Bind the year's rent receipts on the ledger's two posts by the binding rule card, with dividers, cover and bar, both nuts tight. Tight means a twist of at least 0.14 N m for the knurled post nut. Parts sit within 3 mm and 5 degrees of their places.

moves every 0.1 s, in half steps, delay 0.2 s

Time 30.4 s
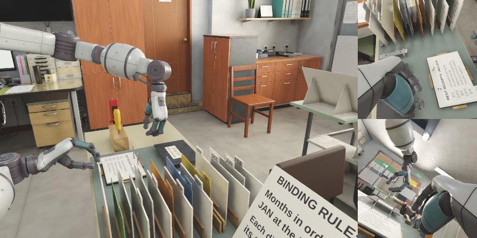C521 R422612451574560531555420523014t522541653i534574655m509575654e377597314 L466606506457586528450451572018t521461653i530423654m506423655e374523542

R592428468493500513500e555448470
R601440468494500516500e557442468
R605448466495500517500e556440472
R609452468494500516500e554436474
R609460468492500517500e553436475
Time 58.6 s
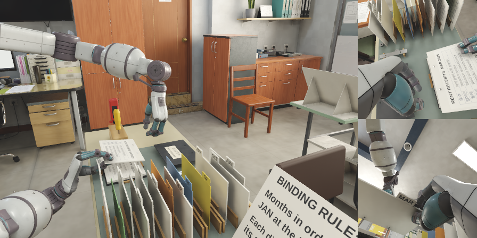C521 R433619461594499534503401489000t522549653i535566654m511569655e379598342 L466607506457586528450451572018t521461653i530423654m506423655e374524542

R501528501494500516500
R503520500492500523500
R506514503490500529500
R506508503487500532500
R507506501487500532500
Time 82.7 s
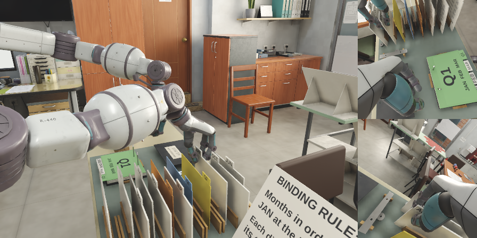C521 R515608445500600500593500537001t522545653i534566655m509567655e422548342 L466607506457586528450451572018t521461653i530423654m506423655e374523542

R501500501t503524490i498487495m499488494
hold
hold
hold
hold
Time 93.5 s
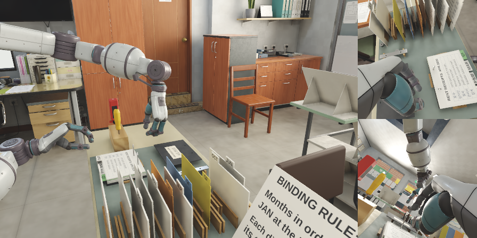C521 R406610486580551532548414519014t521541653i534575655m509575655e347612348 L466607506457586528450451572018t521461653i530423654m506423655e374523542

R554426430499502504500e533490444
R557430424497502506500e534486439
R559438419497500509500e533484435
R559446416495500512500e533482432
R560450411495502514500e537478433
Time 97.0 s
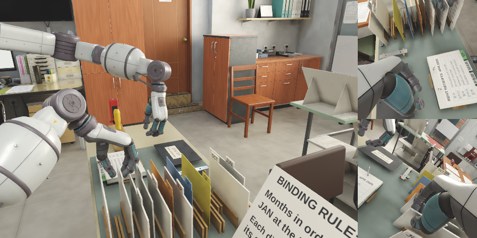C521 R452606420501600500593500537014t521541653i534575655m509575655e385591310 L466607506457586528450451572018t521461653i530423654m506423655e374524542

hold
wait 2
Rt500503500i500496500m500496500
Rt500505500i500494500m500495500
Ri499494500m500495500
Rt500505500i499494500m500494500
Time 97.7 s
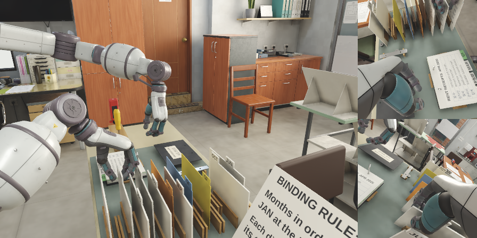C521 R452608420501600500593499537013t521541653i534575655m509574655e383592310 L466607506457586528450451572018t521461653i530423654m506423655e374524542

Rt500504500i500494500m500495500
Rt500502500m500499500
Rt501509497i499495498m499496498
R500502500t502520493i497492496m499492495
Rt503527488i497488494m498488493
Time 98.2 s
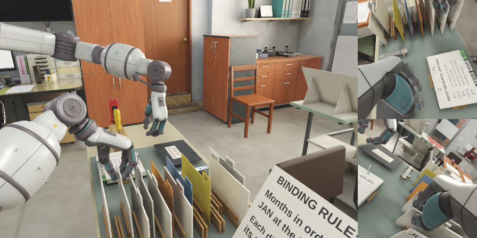C521 R452608420501600500593499537001t521546654i534567656m509568655e383592310 L466607506457586528450451572018t521461653i530423654m506423655e374524542

Rt503525489
Rt503526490i497486495m499487494
hold
R503500500
hold
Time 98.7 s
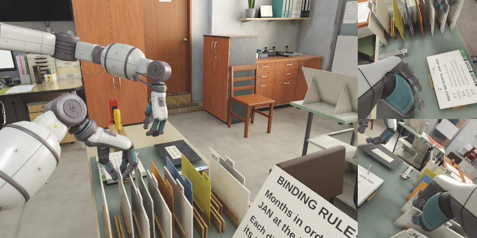C521 R452608420501600500593499537000t521548653i534567655m508567654e383592310 L466607506457586528450451572018t521461653i530423654m506423655e374524542

hold
hold
R500494500
R500480500
R500462500e519486504
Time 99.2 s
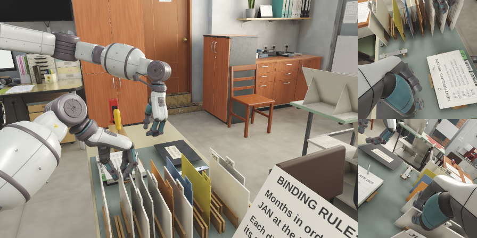C521 R453608420501600500593499537000t521548653i533567655m510567655e383592310 L465607506457586528450451572018t521461653i530423654m506423655e374524542

R500446500e527480506
R496436510499500501500e532480519
R488430530e534482540
R477444557e531488561
R466468586e524496580
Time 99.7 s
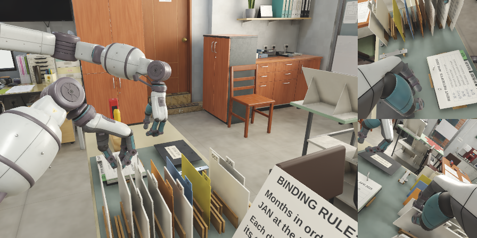C521 R452596421500600500593499537000t521548653i533566655m510567655e388589312 L466607506457586528450451571018t521461653i530423654m506423655e374524542

R457492605e515504593
R456496612e509504599
R456496612e507500599
R456498609e504498596
R455500608e499496595
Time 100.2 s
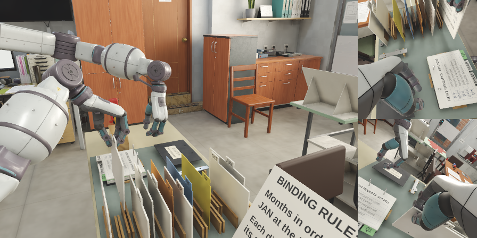C521 R443590444500600500593500537000t521548653i533566655m510567655e393588332 L466607506457586528450451572018t521461653i530423654m506423655e374524542

R456498609501500499500e513480586
R458498598504500490500e533460553
R460504575509500476500e544454514
R465506549514500467500e534468490
R469510528517498464500e511494483
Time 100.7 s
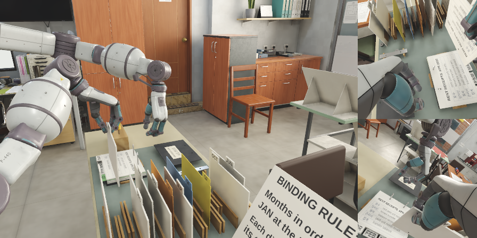C521 R432590471504600501593496537000t521548653i533566655m510567655e396583354 L465607506457586528450451572018t521461653i530423654m506423655e374523542

R471508519516498463500e492512482
R472510518516498463500e487516485
R475508518516500463500e487516488
R477512516516500463500e485516489
R479512516516500463500e484516494
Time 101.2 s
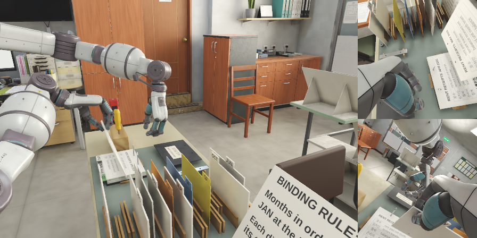C521 R426592479536592514586462534000t521548653i533567655m510567655e399581351 L466607506457586528450451572018t521461653i530423654m506423655e374523542

R479512516513498463500e486512498
R481514515511498464500e487512502
R481514515513500466500e487510505
R482516516514500467500e489510509
R484516518511498467500e490508510
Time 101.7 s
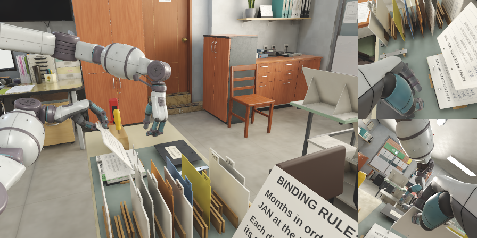C521 R422594484563574525568433528000t521548653i533567655m510567655e395585350 L465607506457586528450451572018t521461653i530423654m506423655e374523542

R486520515510498468500e481516509
R489518515510498468500e466528507
R489518515512500470500e455536507
R488522513510500471500e451538506
R491522513509498473500e452534507
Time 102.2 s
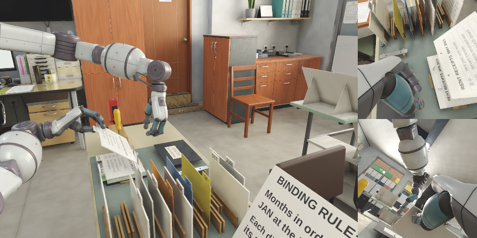C521 R419597488580551532547414520000t522548653i533567655m510566655e391589352 L466607506457586528450451572018t521461653i530423654m506423655e374523542

R493522513507498471500e455530507
R496526513508498474500e457526512
R499528513508498474500e458524513
R500528511506498476500e461520516
R499530513506498476500e463520520
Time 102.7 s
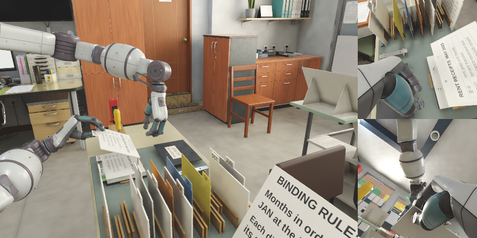C521 R418602492589528535525404513000t522548653i533567655m510566655e378597355 L465607506457586528450451572018t521461653i530423654m506423655e374524542

R501528514506498476500e464516527
R502530513506498476500e464514530
R503528511505498477500e467510532
R500528511503498479500e467508535
R500520508504500484500e476506526
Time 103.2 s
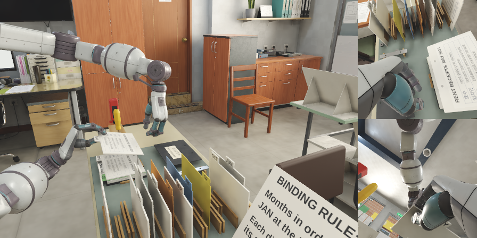C521 R418609495593506537503400507000t522548653i533567656m510566655e368602361 L466607506457586528450451572018t521461653i530423654m506423655e374523542

Re488502516
R500502500500500497500
hold
hold
R500518500499500501500
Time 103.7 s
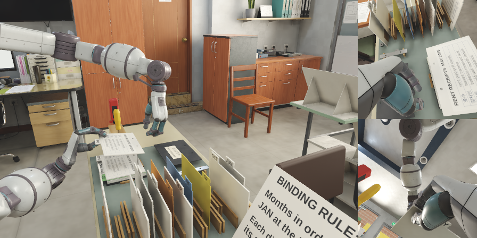C521 R418611496593496537494400505000t522548653i533567656m510566655e364603366 L466606506457586528450451572018t521461653i530423654m506423655e374523542

R500530500
R500526500
hold
R500500500
hold
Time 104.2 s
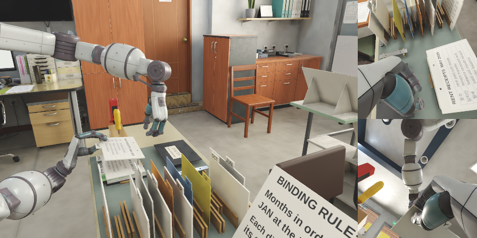C521 R418616496593497538494400505000t522548653i533567656m510566655e362603367 L465607506457586528450451572018t521461653i530423654m506423655e374524542

hold
R499502499
R497506500499498499500
R497510500
R499510499
R500512500
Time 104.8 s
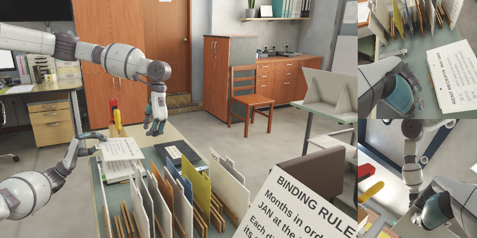C521 R418617496592497538494400506000t522548653i533567656m510566655e362603367 L465607506457586528450451572018t521461653i530423654m506423655e374523542

R500512500
R500508500
hold
hold
hold
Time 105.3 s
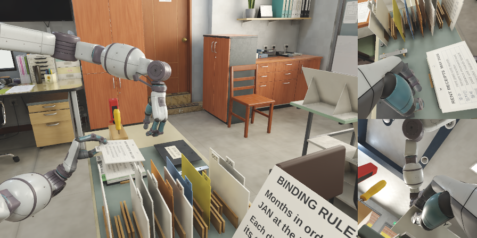C521 R418619496592497538494400506000t522548653i533567656m510566655e362603368 L466607506457586528450451572018t521461653i530423654m506423655e374523542

R500512500497500506500
R501522501495500512500
R501524501492500514500
R503518500492500517500
R503512500490502523500
R503506500488502527500
R500504500487500529500
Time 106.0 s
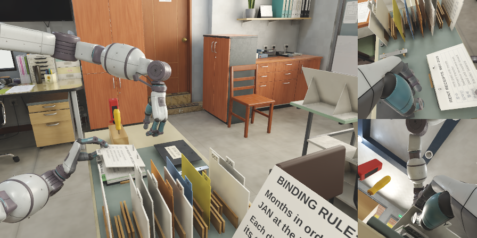C521 R418624496592508538504401510000t522548653i533567656m510566655e360605366 L466607506457586528450451572018t521461653i530423654m506423655e374523542

R501504499487500529500
R503502500488500525500
R503502500492500520500
hold
hold
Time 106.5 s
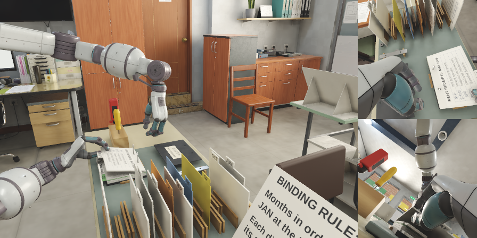C521 R419627496587533535528406520000t522548653i533567655m510565654e356608359 L465607506457586528450451572018t521461653i530423654m506423655e374523542

hold
R500502500500500503500t501514495i499493497m499495497
R500500500500502506500t500501500i500499500m500499500
R500500500500502508500t500499500i500501500m500501500
R500498500
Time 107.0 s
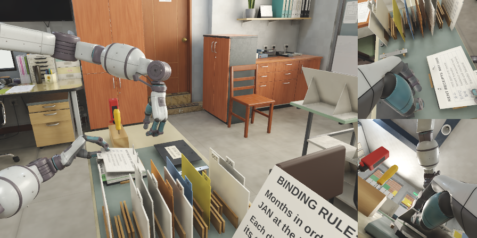C521 R419627496586538535532408521000t522547654i533567655m510565654e355608358 L465607506457586528450451572018t521461653i530423654m506423655e374523542

R500498500500502506500t500501499i500501500m500501500
R500498500500504506500t500500499i500502500m500502500
R500498500502502507500t500497499i500506500m500506500
R500498500502502507500t499494499i500508499m500510499
R500498500502502507500t499494499i500506499m499507500
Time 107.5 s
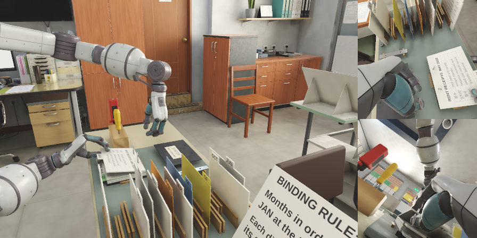C521 R419627496584543534538410520004t522544654i533569656m510567654e353609359 L466607506457586528450451572018t521461653i530423654m506423655e374523542

R499496501500502506500i500502499
R500496500502502504500
R496498499500502506500m500499500
R484500494499502507500
R473498488499502507500e499502486
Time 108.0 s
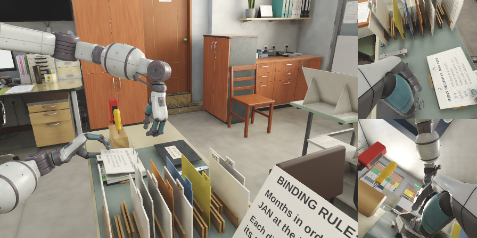C521 R419627496582547533543412519018t521537653i533575654m509576654e351610359 L466607506457586528450451572018t521461653i530423654m506423655e374523542

R463498484499500507500t500501500e513500480
R461498483497500509500t500502501e506502479
R457496482495500509500
R461482480497500506500t500503500
R477450478500500500500t500502500
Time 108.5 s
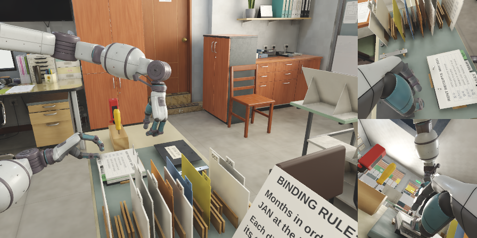C521 R411627493579553532549415519017t521538653i533575654m509575654e351610355 L465607506457586528450451572018t521461653i530423654m506423655e374524542

R499422475503500494500e512500473
R522404474504500490500e527494473
R541406470504502490500e536490473
R561414467e544486473
R576426465
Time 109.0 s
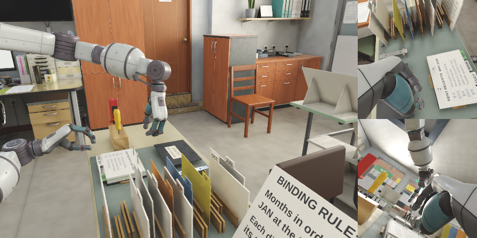C521 R408612487579552532548415520014t521540653i533575654m509575654e351611348 L465607506457586528450451572018t521461653i530423654m506423655e374524542

R591438461499500501500
R595444462499500504500e553480470
R599450461497500506500e557476471
R599456461497500506500e557472471
R602460461497500509500e557470474
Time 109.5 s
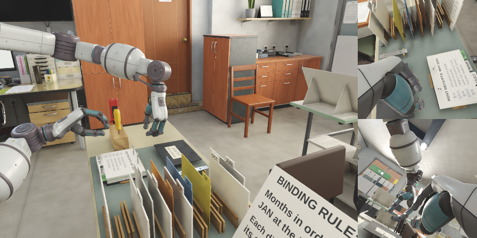C521 R427594478580551532548414519014t521541653i533575654m509575654e363607341 L465607506457586528450451572018t521461653i530423654m506423655e374524542

R603462462496500510500e558466475
R605464461496500510500e559464478
R606466462495500512500e561460478
R608470463494502516500e564456481
R609470465494502519500e566450485
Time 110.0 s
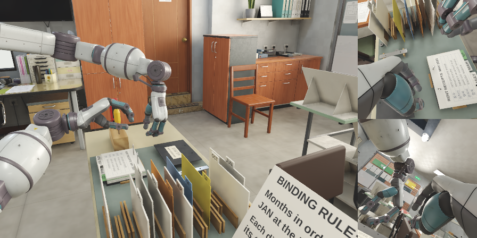C521 R453584469576558530554419522014t521541653i533575654m509575654e378599334 L465607506457586528450451572018t521461653i530423654m506423655e374523542

R609472465492500520500e569444485
R612478465491500524500e572436487
R612486467488500530500e575430496
R614490472487500534500e575422504
R604496476486500536500e571422514
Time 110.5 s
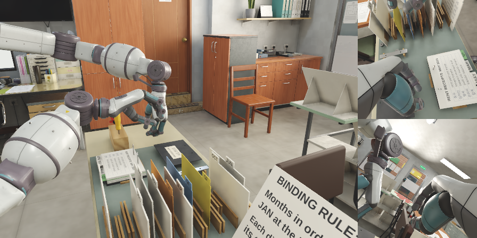C521 R481577459565572526567430527014t521541653i533575654m509575654e395586331 L465607506457586528450451572018t521461653i530423654m506423655e374524542

R594502481484500537500e565422522
R584510485484500537500e558424532
R580510487486500536500e551426539
R573512489486500536500e544430546
R570516489487502534500e540432554
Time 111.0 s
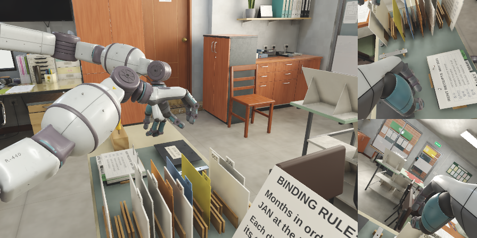C521 R506578453539591515584458534014t521541653i533575654m509575654e412566335 L466607506457586528450451571018t521461653i530423654m506423655e374523542

R568518492489502533500
R562522492488500530500
R552532494490500526500e526430554
R541542494491500519500e523430543
R527548492495500509500e515454522
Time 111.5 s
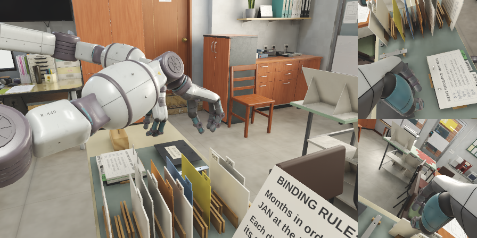C521 R522583451510599504592490537014t521541653i533575654m509575654e422548349 L466607506457586528450451572018t521461653i530423654m506423655e374523542

R510548495e506482505
R501536496e503500497
Re501502496
R500500500
R499502501500500500500
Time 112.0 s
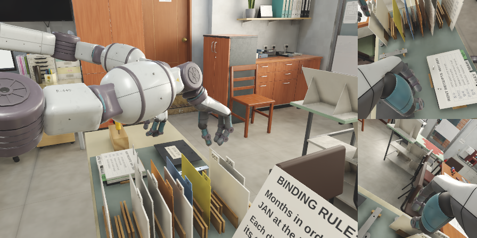C521 R528594450500600500593500537014t521541653i533575654m509575654e425539355 L465607506457586528450451572018t521461653i530423654m506423655e374524542

hold
hold
R501500499
hold
hold
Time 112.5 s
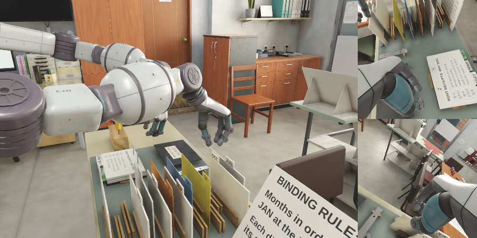C521 R528594450501600500593500537014t521541653i533575654m509575654e425538355 L466607506457586528450451572018t521461653i530423654m506423655e374523542

hold
R501500499
hold
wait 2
R497516503e503498500
R497534506e503494503
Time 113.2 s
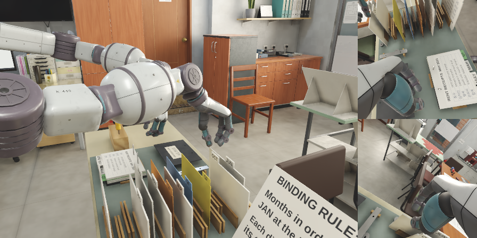C521 R528594450501600500593500537014t521541653i533575654m509575654e425539355 L466607506457586528450451572018t521461653i530423654m506423655e374523542

R496548504e503494503
R500546503e503492503
R500544500e502492504
R499540499e503494506
R500522500e500494503
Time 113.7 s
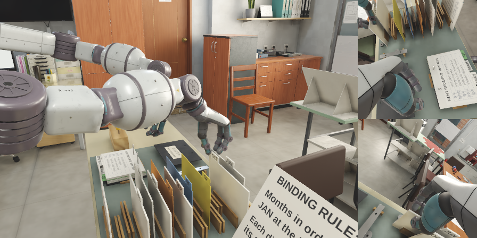C521 R528604451500600500593500537014t521541653i533575654m509575654e426537356 L466607506457586528450451572018t521461653i530423654m506423655e374523542

hold
hold
hold
hold
hold
hold
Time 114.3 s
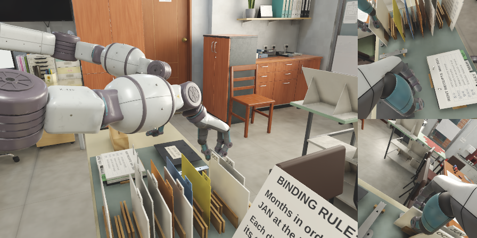C521 R527608451500600500593500537014t521541653i533575654m509575654e426536356 L466607506457586528450451572018t521461653i530423654m506423655e374523542

R499500501
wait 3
Rt500502500m500499500
Rt500505500i500496500m500496500
Re504490501
R501500501t500505500i500496500m500496500
R503498500t500504500i500496500m500496500
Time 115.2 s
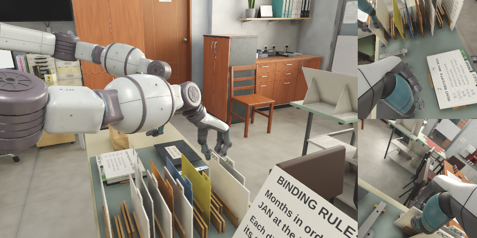C521 R527608451500600500593500537012t521542653i533575654m509574654e426536357 L466607506457586528450451572018t521461653i530423654m506423655e374523542

Rt500504500i500496500m500496500
Rt500504500i500496500m500495500
Rt500499500m500501500
Rt501510497i499497499m499496498
Rt502520492i498492496m499492495
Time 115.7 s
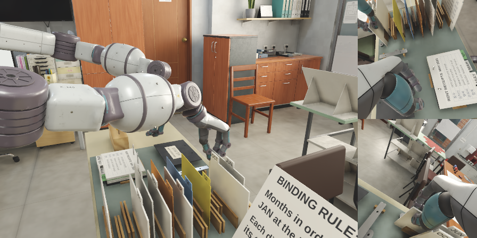C521 R527608451500600500593500537001t521547654i534569655m509568655e426535357 L465607506457586528450451572018t521461653i530423654m506423655e374523542

Rt503528488i498489495m499488494
Rt503526489m499488494
Ri498488495e504490498
hold
hold
R500500500
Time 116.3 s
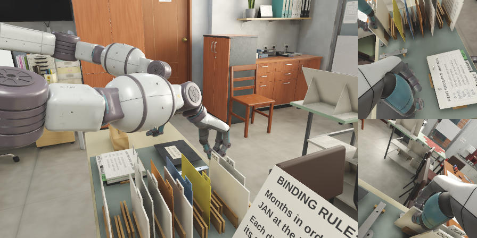C521 R527608451500600500593500537000t522550653i534568654m509568654e427534357 L466607506457586528450451572018t521461653i530423654m506423655e374523542

R500498500
R500486500
R500472500
R500454500
R500442500
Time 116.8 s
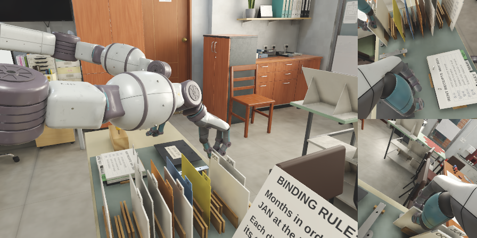C521 R528606451500600500593500537000t522549653i534568654m509568654e427533356 L466607506457586528450451572018t521461653i530423654m506423655e374524542

R497428506
R495420517e511456497
R488412530e512450508
R487404537e509448517
R483398545
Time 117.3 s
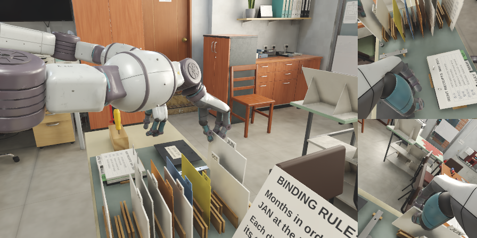C521 R527589453501600500593499537000t522549653i534568654m509568654e429526353 L466607506457586528450451572018t521461653i530423654m506423655e374523542

R479396546500502500500
R468402544501502496500
R452416537503500491500
R429448524505500483500
R408480511509500476500
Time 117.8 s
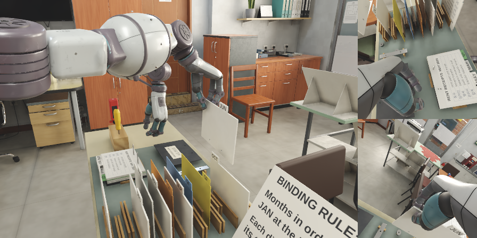C521 R521564464503600501593497537000t522550653i534568654m509568654e431514357 L466607506457586528450451572018t521461653i530423654m506423655e374523542

R391506500512498470500
R382516497513498468500
R377524498513498468500e490550434
R377526498513500468500e487552450
R378530499511500467500e484558464
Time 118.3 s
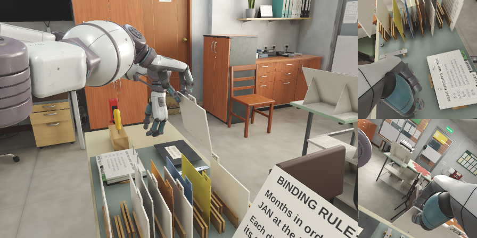C521 R496561466527596511589471535000t522550653i534568654m509568654e432520339 L466607506457586528450451572018t521461653i530423654m506423655e374524542

R380536500511500467500e481566477
R380540503513498466500e480570489
R383540506514500464500e476572502
R384548510513500463500e474574517
R387550516513500463500e471574531
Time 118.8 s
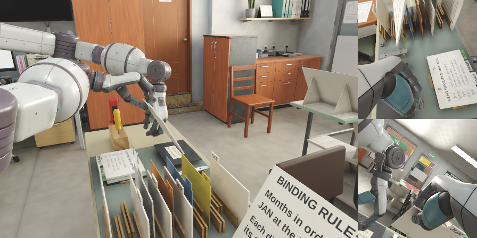C521 R467568466554581522576442530000t522550653i534568654m509568654e428535330 L466607506457586528450451572018t521461653i530423654m506423655e374523542

R393556524513500463500e468574544
R401562531514500461500e465574555
R411566537514500461500e461572565
R417570543513500463500e441594560
R427572547511500464500e424608552
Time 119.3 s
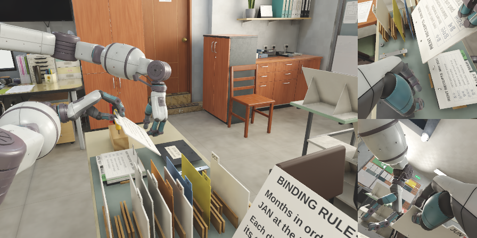C521 R441580471577556531552417520000t522550653i534568654m509568654e420553338 L466607506457586528450451572018t521461653i530423654m506423655e374523542

R435570546510500466500e420602548
R445564545510498466500e420590543
R453560541510498468500e416584537
R463558540507498471500e415576533
R472552539505498474500e419566534
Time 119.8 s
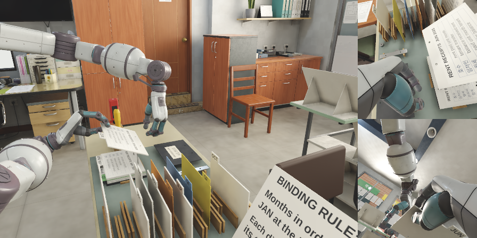C521 R425595483589527535525404511000t522550653i534569654m509568654e402577351 L466607506457586528450451572018t521461653i530423654m506423655e374523542

R479550538505498474500e428552537
R484550537503496476500t502524491i497487495m499488494e435540544
R489546536502496477500e442528545
R491540533502498480500e447522546
R492528523501498487500e463516534
